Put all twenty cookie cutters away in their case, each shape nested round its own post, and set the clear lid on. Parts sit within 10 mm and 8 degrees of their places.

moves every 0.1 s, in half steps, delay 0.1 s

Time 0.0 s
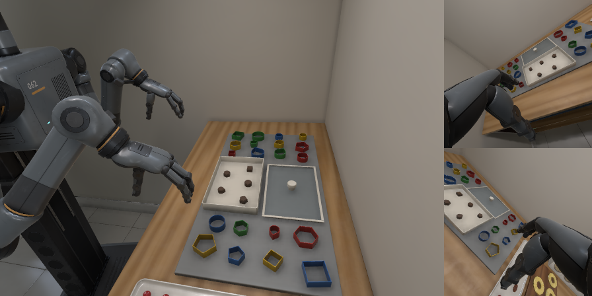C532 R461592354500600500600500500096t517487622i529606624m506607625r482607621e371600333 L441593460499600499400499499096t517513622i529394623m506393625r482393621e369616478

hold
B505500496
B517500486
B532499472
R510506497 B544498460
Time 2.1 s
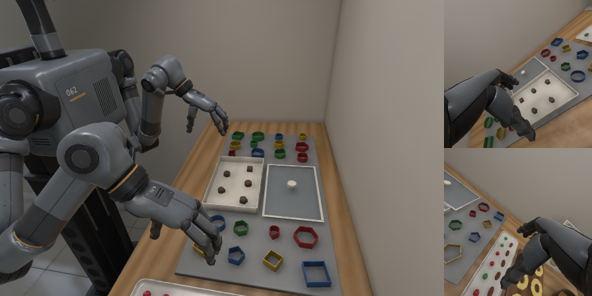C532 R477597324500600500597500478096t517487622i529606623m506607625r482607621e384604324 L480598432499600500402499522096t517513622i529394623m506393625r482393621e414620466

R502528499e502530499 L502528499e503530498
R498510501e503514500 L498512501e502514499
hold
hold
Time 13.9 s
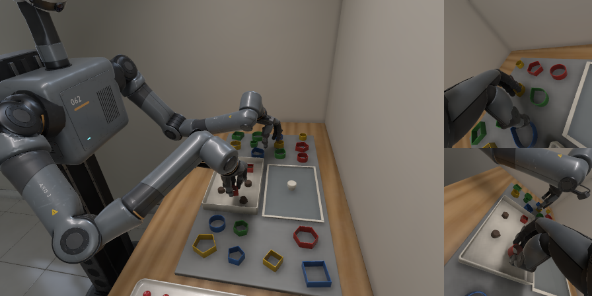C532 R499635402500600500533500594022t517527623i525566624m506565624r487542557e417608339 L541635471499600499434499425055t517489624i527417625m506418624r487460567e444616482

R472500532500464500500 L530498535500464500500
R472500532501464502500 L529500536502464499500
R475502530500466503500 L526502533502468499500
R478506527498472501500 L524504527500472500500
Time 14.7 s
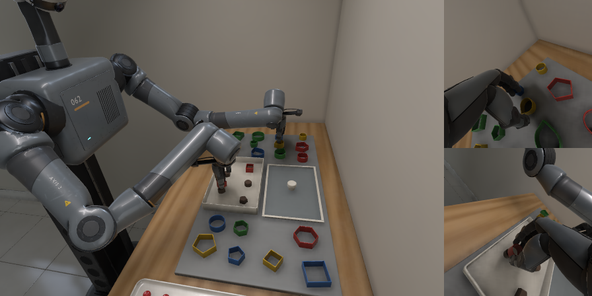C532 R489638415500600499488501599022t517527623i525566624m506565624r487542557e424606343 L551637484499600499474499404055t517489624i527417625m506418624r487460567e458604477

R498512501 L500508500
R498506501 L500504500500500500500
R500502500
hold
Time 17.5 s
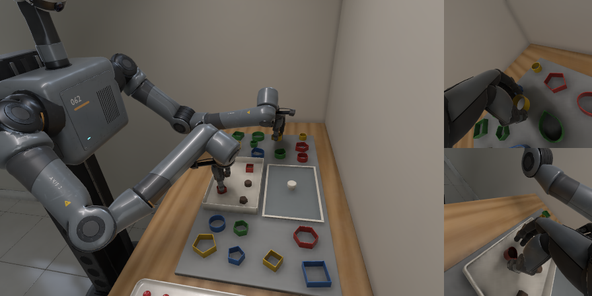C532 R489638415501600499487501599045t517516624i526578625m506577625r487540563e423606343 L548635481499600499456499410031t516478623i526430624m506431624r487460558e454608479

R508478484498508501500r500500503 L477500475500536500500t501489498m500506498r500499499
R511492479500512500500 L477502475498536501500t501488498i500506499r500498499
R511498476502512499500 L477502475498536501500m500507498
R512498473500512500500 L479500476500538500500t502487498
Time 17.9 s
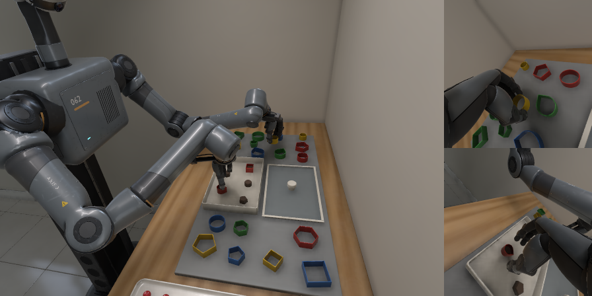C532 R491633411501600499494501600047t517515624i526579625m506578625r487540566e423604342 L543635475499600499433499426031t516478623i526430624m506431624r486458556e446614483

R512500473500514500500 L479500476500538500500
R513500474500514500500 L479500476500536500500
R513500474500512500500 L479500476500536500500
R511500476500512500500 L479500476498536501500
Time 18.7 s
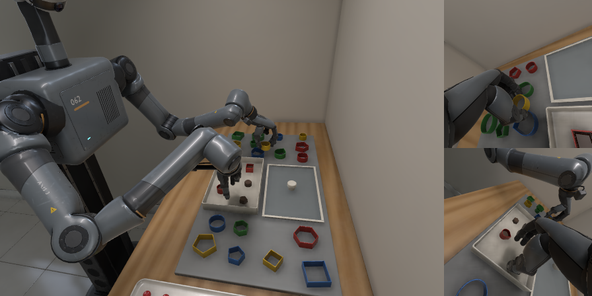C532 R496633400500600499514501599047t517515624i526579625m506578625r487540566e419605337 L533635464499600500403499474031t517478624i526430625m506431625r486457556e434620491

R511498476500514500500 L477500475498536501500
R513500474499514498500 L477500477500536500500
R513500474499512498500 L479500476499536498500
R511500476500512500500 L479500476498536501500
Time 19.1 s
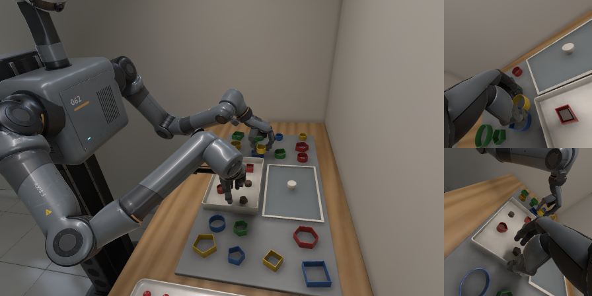C532 R499633394501600499524501597047t517515624i526579625m506578625r487540566e418605335 L528635459499600500400499502031t517478624i526430625m506431625r486457556e431621495

R511500476500512500500 L479500476498538501500
R513500474500514500500 L479500476500536500500
R513498474500514500500 L477500475500536500500
R511498476500512500500 L479498476498536501500
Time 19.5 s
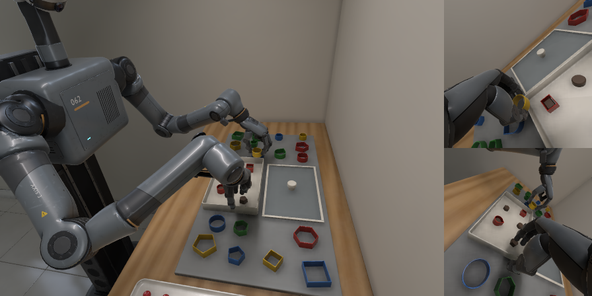C532 R501633388500600499534501594047t517515624i526579625m506578625r487540566e416605334 L523635453499600500405499530031t517478624i526430625m506431625r486457556e428621499

R513500474500512500500 L477500477498536501500
R513500474500514500500 L479500476500536500500t500488497m500506498
R511500476500514500500 L479500476500536500500
R511500476500512497500 L479500476498538501500
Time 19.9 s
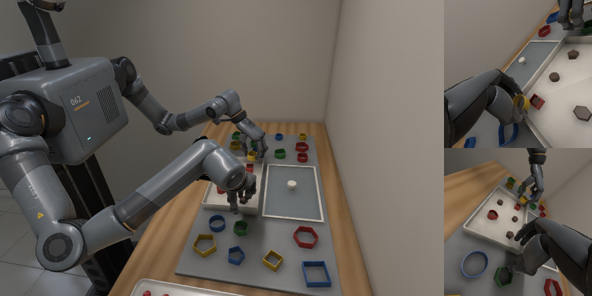C532 R504633383500600499543501590047t517515624i526579625m506578625r487540566e415604332 L518635448499600500417499555031t517478624i526430625m506431625r486457556e428620502

R513500474500512497500 L477500475498536501500
R513500474500514500500 L479500476500536500500
R513500474500514500500 L479500476500536500500
R511498476500512500500 L479500476498536501500
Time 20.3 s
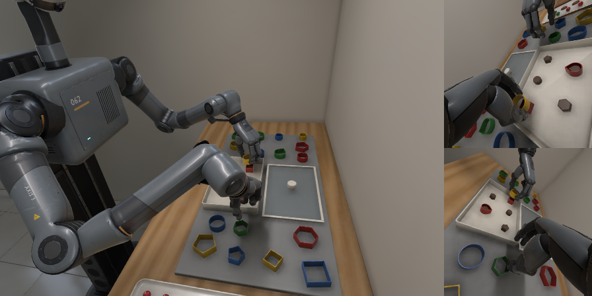C532 R507633377501600499552500586047t517515624i526579625m506578625r487540566e414604331 L513635443499600500435499576031t516478623i526430625m506431625r486457556e429619505

R511498476500512500500 L479500476498536501500
R513498474500512500500 L477500475500538500500
R513500474500514500500 L477500475500536500500
R513500474500514500500 L479500476498536501500
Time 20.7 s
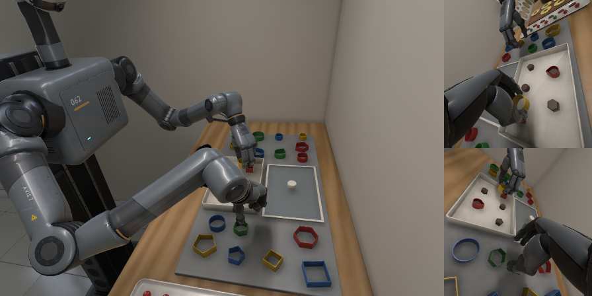C532 R510633371500600499560500580047t517515624i526579625m506578625r487540566e414604330 L508635437499600500460500591031t516478623i526430625m506431625r486457556e432617506

R511500476500512500500 L479500476498536501500
R511500476499512498500 L479500476500536500500
R513500474499512498500 L479498476500536500500
R513500474500514500500 L479498476500536500500
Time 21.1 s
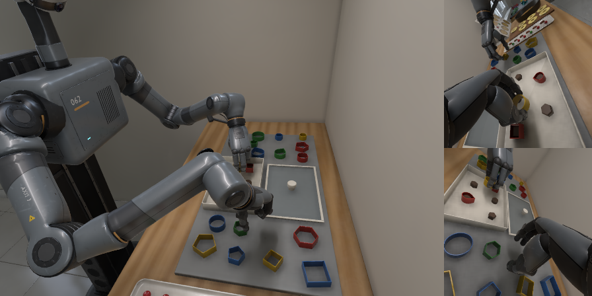C532 R512633366501600499567500574047t517515624i526579625m506578625r487540566e413603329 L504635432500600500486500599031t516478623i526430625m506431625r486457556e436615506

R513498474500514500500 L477500475500536500500t502488498
R511498476500512500500 L477500475500538500500
R511498476500512500500 L479500476501536502500
R513500474500514500500 L479500476501536502500
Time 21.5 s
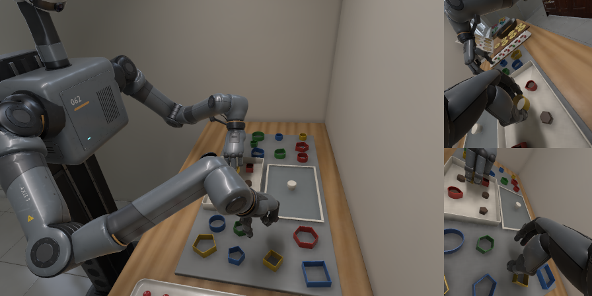C532 R515633360500600499574500567047t517515624i526579625m506578625r487540566e413603329 L498635427500600500515500599031t517478623i526430625m506431625r486457556e440613504

R513500474500514500500 L479500476498536501500e519496480
R510500474499512498500 L477500475498536501500
R510500474499512498500 L477500475500536500500
R513500474500514500500 L479500476500536500500
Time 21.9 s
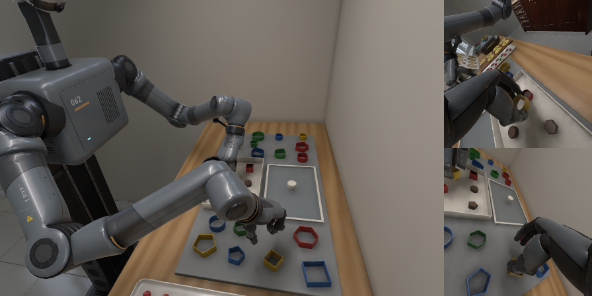C532 R517633354501600499581500559047t517515624i526579625m506578625r487540566e413603328 L494635421499600500542501591031t517478623i526430625m506431625r486457556e445612500

R514498476500514500500 L480500478500534500500
R513498477500512500500 L482502481500530500500
R510500477500512500500 L489506486500522500500
R510500480500510500500 L493508491500514500500
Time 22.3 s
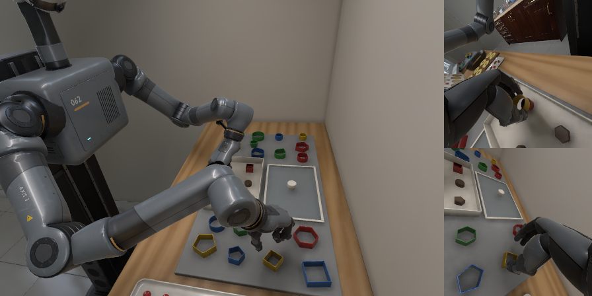C532 R520633349500600499586500551047t517515624i526579625m506578625r487540566e414602328 L489635417499600500562500578031t517478623i526430625m506431625r486457556e450610496

R506500485500508500500 L495508494500506500500
R504498492 L496508498
R502500496499502498500 L498506501
hold
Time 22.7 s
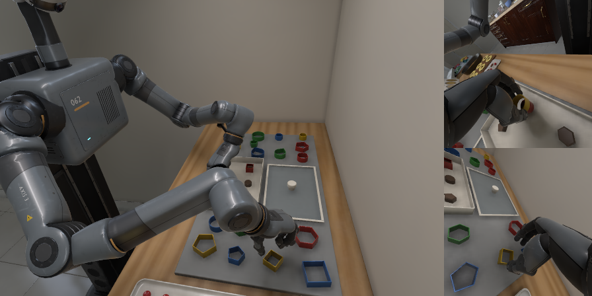C532 R522633346500600499589500546047t517515624i526579625m506578625r487540566e414602328 L488637415499600500566500575031t517478623i526430625m506431625r486457556e450609494

R500500500
L500500500500502500500
hold
L500500500500500500500
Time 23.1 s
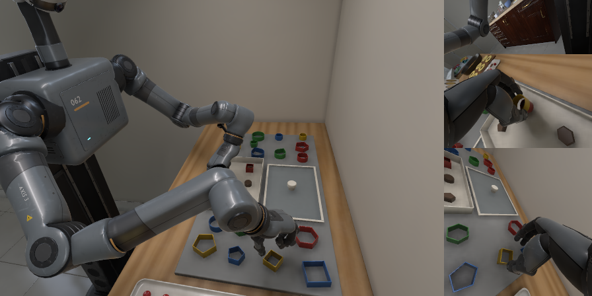C532 R522633346501600499589500546047t517515624i526579625m506578625r487540566e414602328 L488637416499600500566500575031t517478623i526430625m506431625r486457556e450609495

hold
L497500500
L496502498
L497506500
L500510500
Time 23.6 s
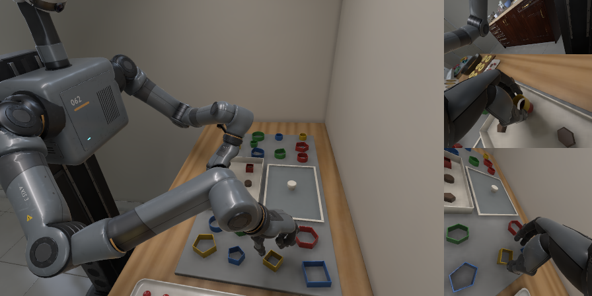C532 R522633346501600499589500546047t517515624i526579625m506578625r487540566e414602328 L488638415499600500566500575031t517478623i526430625m506431625r486457556e450609495

L500516500
L500518500
L498518501
L498516501
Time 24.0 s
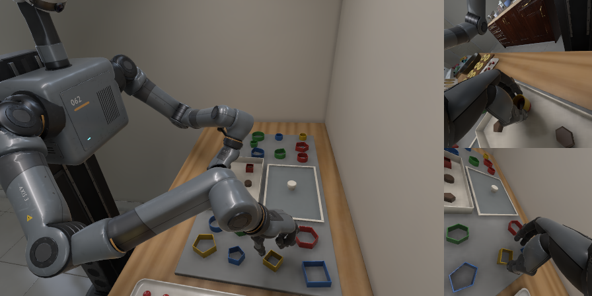C532 R522633346501600499589500546047t517515624i526579625m506578625r487540566e414602328 L488641415499600500566501575031t517478623i526430625m506431625r486457556e449610495

L500512500
hold
L500502500
hold
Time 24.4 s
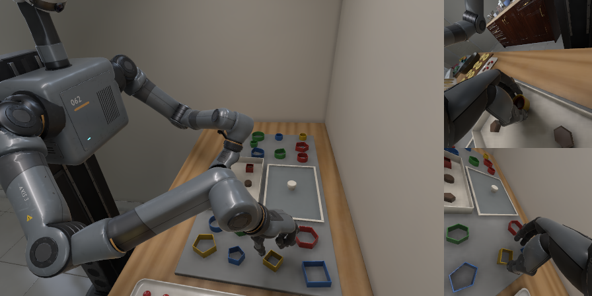C532 R522633346501600499589500546047t517515624i526579625m506578625r487540566e414602328 L488643415499600500566501575031t517478623i526430625m506431625r486457556e449611495

hold
L500500500
Lt501491499i500505499m500505499
L500502500t500497500i500502500m500502500
L500504500t500501500i500499500m500499500
L500506500i500498500m500499500
Lt500501500i500498500m500498500
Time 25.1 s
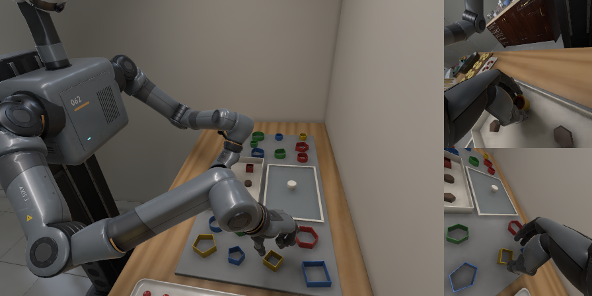C532 R522633346501600499589500546047t517515624i526579625m506578625r487540566e414602328 L488644416499600500566500575033t517480624i526430625m506430625r486457556e449611495

L499498498t500502500i500497500m500497500
L497490500t500506500i501494500m500493500r500501502
L498476501t500505500m500493500r500501505
L502464503t500503500i500496500r500501505
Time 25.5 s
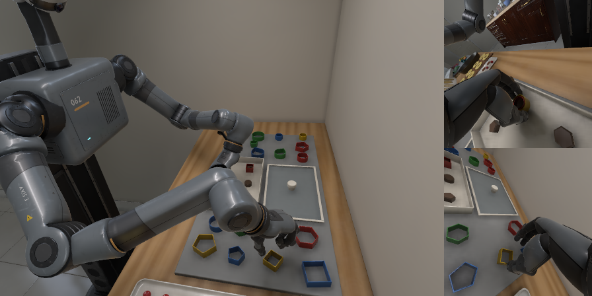C532 R522633346501600499589500546047t517515624i526579625m506578625r487540566e414602328 L488644415499600500566501575040t516482624i526426625m506426625r486457557e449611495

L507462512500494500500r500501505
L511468527500488500500r500501505
L522482551500478500500r500501505
L533494571500468500500
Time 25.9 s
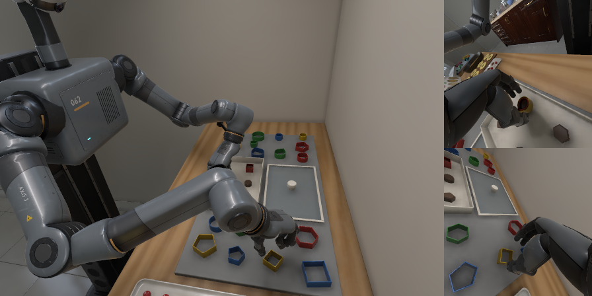C532 R522633346501600499589500546047t517515624i526579625m506578625r487540566e414602328 L489636418500600500563500578047t516485624i526422625m506421625r487459563e449609497

L536500578500464500500e468506543
L536500578501462502500
L535500577501462502500
L536500578500464500500
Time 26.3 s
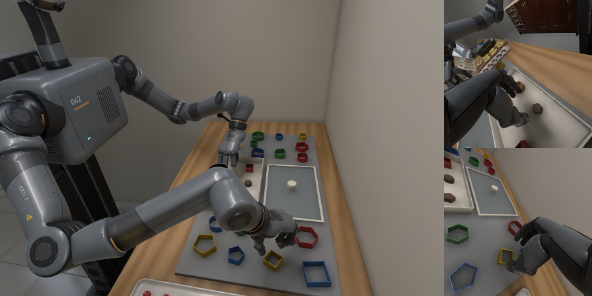C532 R522633346501600499589500546047t517515624i526579625m506578625r487540566e414601328 L497635434499600500540500592047t516486624i526422625m506421625r487460567e443610507

R499500498 L538500577500464500500
L538500577500464500500
L536500578502464499500
L536500578502464499500
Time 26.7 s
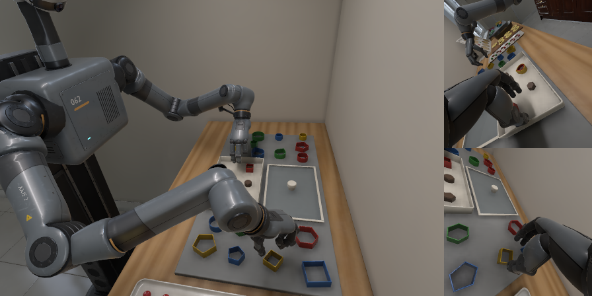C532 R522633346501600499589500546047t517515624i526579625m506578625r487540566e414602328 L506635452499600499513501599047t516486624i526422625m506421625r487460567e438610515

L536500578500464500500
L536500578500462500500
L538498577500462500500e484500512
L535500577500464500500
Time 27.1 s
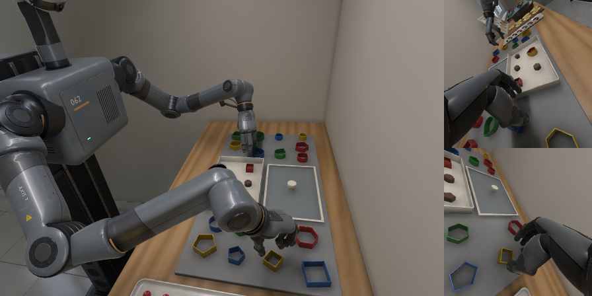C532 R522633346501600499589500546047t517515624i526579625m506578625r487540566e414602328 L514635469499600499484500599047t516486624i526422625m506421625r487460567e433609520

L532502569502468499500
L528504562502472499500
L522508547502478499500
L514510530500484500500
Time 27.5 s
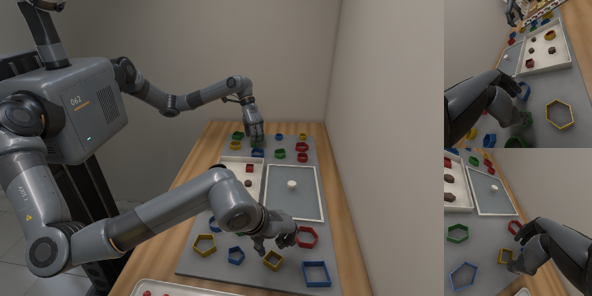C532 R521633346501600499589500546047t517515624i526579625m506578625r487540566e414602328 L522636484499600499460500592047t516486624i526422625m506421625r487460567e431608522

L508510517
L504510505502498499500
L500508500
L500504500
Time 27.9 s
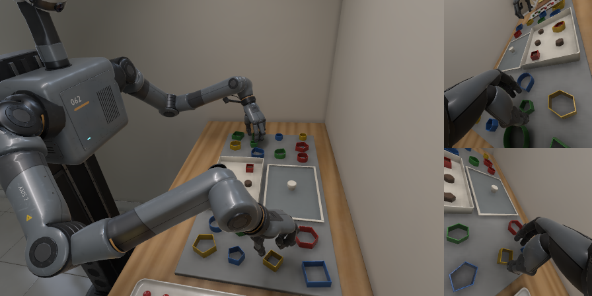C532 R522633346501600499589500546047t517515624i526579625m506578625r487540566e414602328 L524638489499600499454500589047t516486624i526422625m506421625r487460567e431608523

L500500500500500500500
hold
hold
L500506500500498500500t500495500i500505500m500506500
L500512500500496500500
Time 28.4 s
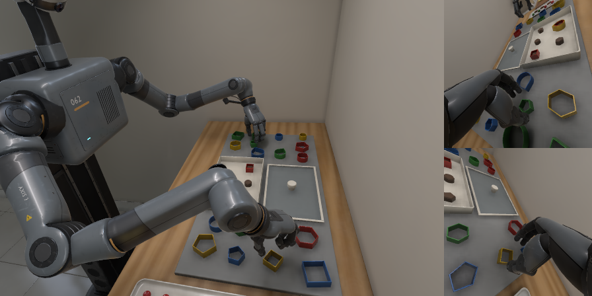C532 R522633346501600499589500546047t517515624i526579625m506578625r487540566e414602328 L524639489499600500453500588047t516485624i526422625m506421625r487460567e430608523

L500518500t500495500i500505500m500506500
L500522500t500495500i500505500m500506500
L500522500i500505500m500506500
L500518500t500496500i500505500m500506500
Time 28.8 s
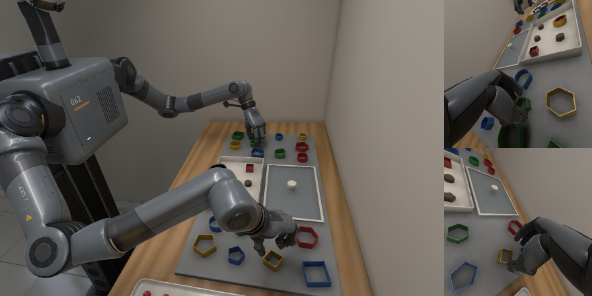C532 R522633346501600499589500546047t517515624i526579625m506578625r487540566e414602328 L524643489499600500452500588033t516479624i526429625m506430625r487460567e430609522

L499512498t500495500i500505500m500506500
L499508498t500495500i500505500m500506500
Lt501500500i499505500m500501500
Lt501496499i500502500m500502499
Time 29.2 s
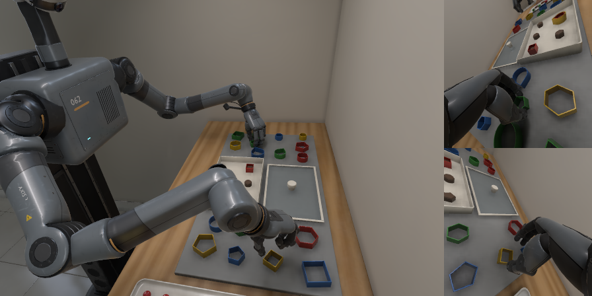C532 R521633346501600499589500546047t517515624i526579625m506578625r487540566e414602328 L524645489499600500452500588025t516476624i525434625m506436626r487460567e429610522

R501500502 Lt501491498i500503499m500504498r500500498
Lt501487497i500504498m500505497r500500497
L498498501t501490498i500503499m500504498
L500490500t501491498r500500497
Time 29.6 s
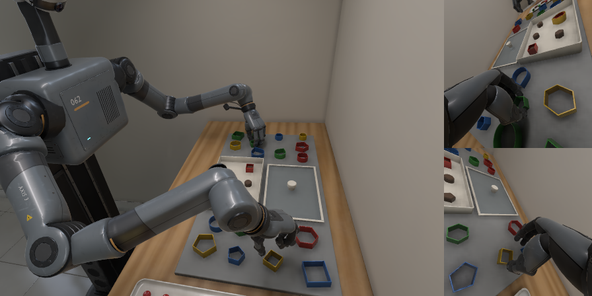C532 R522633346501600499589500546047t517515624i526579625m506578625r487540566e414602328 L524645489499600500452500588023t517475623i525434625m506436624r487460564e429610522

L500480500i500504499r500500497
L500466500r500500497
L500458497
L498462484500502500500t500491498r500500497
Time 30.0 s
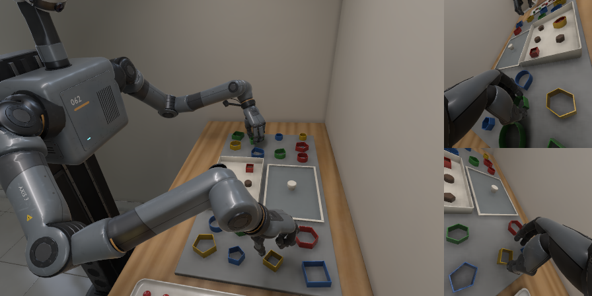C532 R522633346501600499589500546047t517515624i526579625m506578625r487540566e414602328 L524640489499600500452500588023t517475623i525434625m506436624r487460561e429609522

L493474465501504502500
L488486433500510500500
R500500497 L483494404500514500500r500499498
L480498394500514500500m500505499
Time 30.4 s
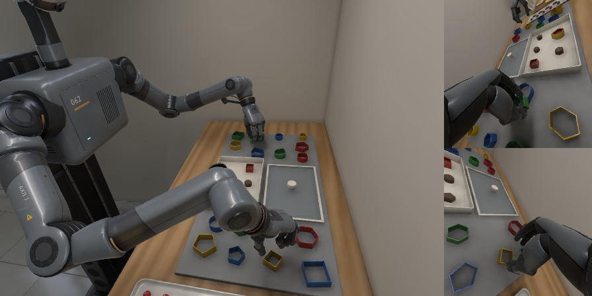C532 R522633346501600499589500546047t517515624i526579625m506578625r487540566e414602328 L522635478499600500457500590023t516475623i525434625m506436625r487459558e431609521

L480498394498514501500r500499499e517516464
L480500394498514501500i500505499r500498499e519516460
L479500396500514500500m500505498
L481500398499514498500
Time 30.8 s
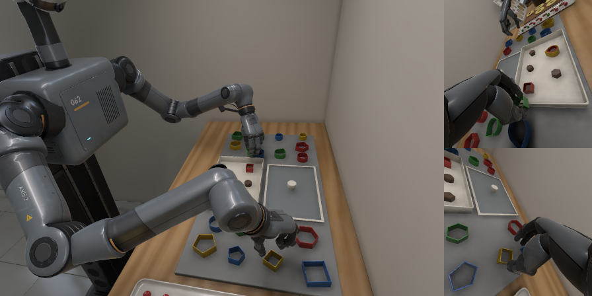C532 R522633345501600499589500546047t517515624i526579625m506578625r487540566e414602328 L517635454498600500467499594023t516475623i525434625m506436625r486457556e435612514

L481500395499514498500t501490498m500506498
R498500501 L481500395500514500500
L481500395500514500500t501489498
R500500500 L480498394497514500500
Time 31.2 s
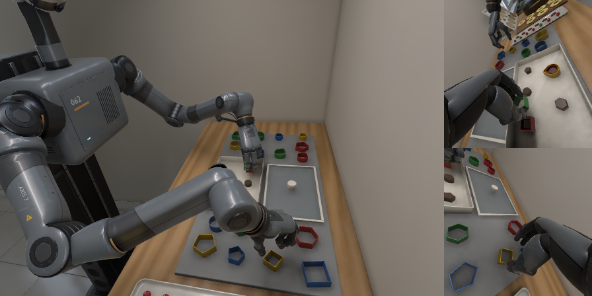C532 R522633346501600499589500546047t517515624i526579625m506578625r487540566e414602328 L513635431499600501477499597023t516475623i525434625m506436625r486457556e441613505

L481500398497514500500
L480502404500514500500t501488497i500506498
L483506417500512500500e518498448
L489510437499508498500e508502458
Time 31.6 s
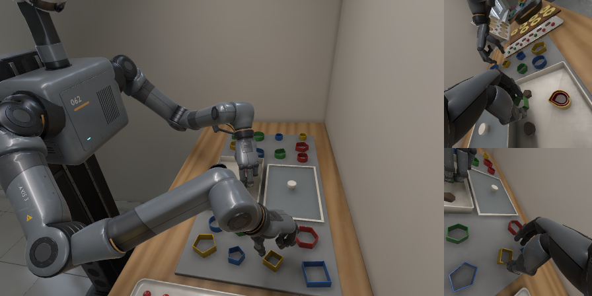C532 R522633346501600499589500546047t517515624i526579625m506578625r487540566e414602328 L508635409498600500488499599023t516475623i525434625m506436625r486457556e447612493

L492514461499504498500
L495516481499502498500
L499514493
L499510498
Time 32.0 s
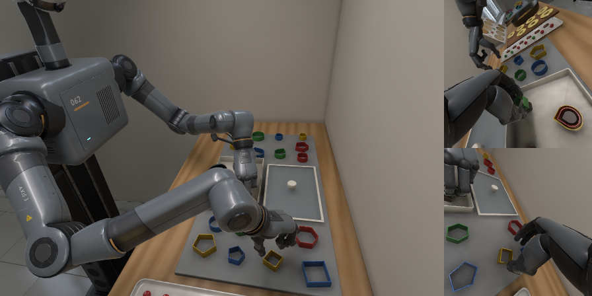C532 R522633346501600499589500546047t517515624i526579625m506578625r487540566e414602328 L507639401499600500491500600023t516475623i525434624m506436625r486457556e448613487

L499506498
hold
hold
hold
L500502503500502500500
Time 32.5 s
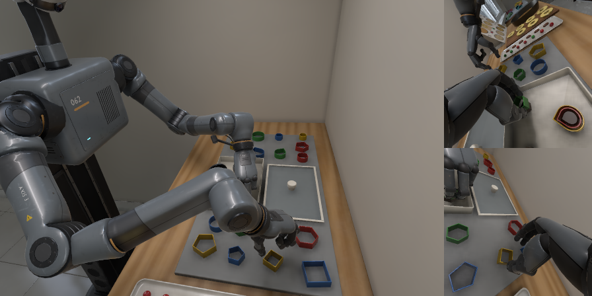C532 R522633346501600499589500546047t517515624i526579625m506578625r487540566e414602328 L506640401499600500491500600023t516475623i525434624m506436625r486457556e448613487

L500504503500504500500
L500508500
L500512500
L500512500
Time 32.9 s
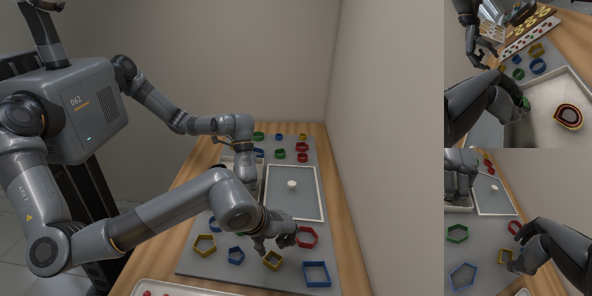C532 R522633346501600499589500546047t517515624i526579625m506578625r487540566e414602328 L506641401499600500493500600023t516475623i525434624m506436625r486457556e448613487

L500510500
L498508501
hold
L500500500
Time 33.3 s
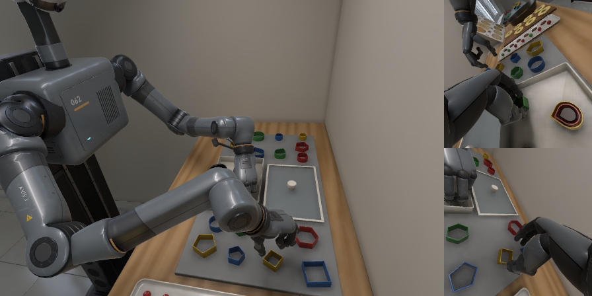C532 R522633346501600499589500546047t517515624i526579625m506578625r487540566e414602328 L506643401499600500493500600023t516475623i525434624m506436625r486457556e447613487

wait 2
L500502500t501492498i500504499m500505498
L500504500t500497500i500501500m500502500
L500506500t500501500i500499500m500499500
Lt500501500i500499500m500498500
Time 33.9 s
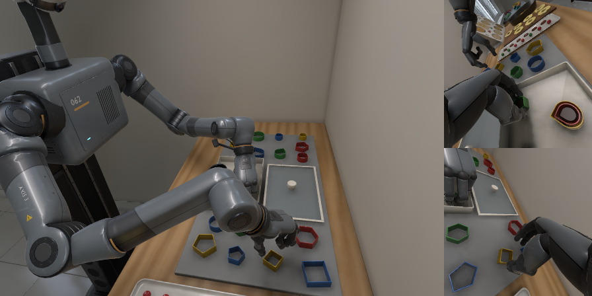C532 R522633346501600499589500546047t517515624i526579625m506578625r487540566e414602328 L507644401499600500493500600024t516476624i525434625m506435625r486457556e447613487

L498500501t500501500i500498500m500498500
L498492501t500502500i500497500m500497500
L500476500t500505500i501494500m500493500r500501502
L501462502t500510500i501489500m500487499r500502505
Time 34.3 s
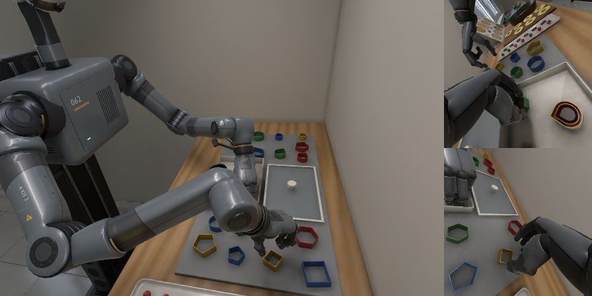C532 R522633346501600499589500546047t517515624i526579625m506578625r487540566e414602328 L506643401499600500492500600029t516478624i526431625m506432625r486457556e447613487

L508462514500494500500t501514500i501486500m500484499r500503506
L520470532501488502500t501512500i501487500m500486500r500502506
L536482558501480502500m500492500r500501505
L550492580500472500500r500500504
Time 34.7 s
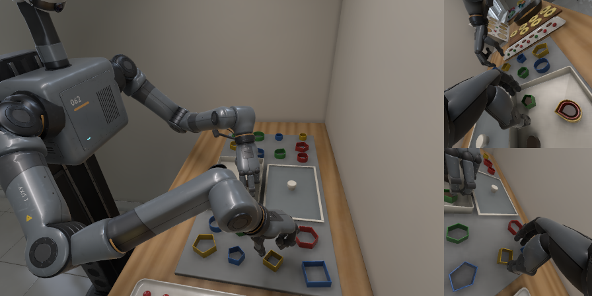C532 R522633345501600499589500546047t517515624i526579625m506578625r487540566e414602328 L510635406499600500486500599060t517492624i527415625m506415625r487460563e448612488

L558498589500468500500
L555500589500468500500
L557500588500468500500
L557500588500468500500
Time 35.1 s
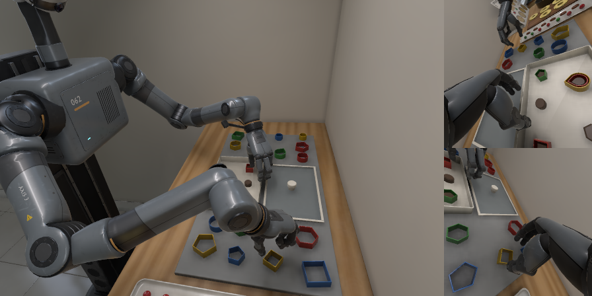C532 R522633346501600499589500546047t517515624i526579625m506578625r487540566e414602328 L522635425499600500463500593064t517494624i527413625m506413625r487460566e447612496

L558500589502466499500
L555500586502468499500
L557498588500468500500
L555498589500468500500e503492510
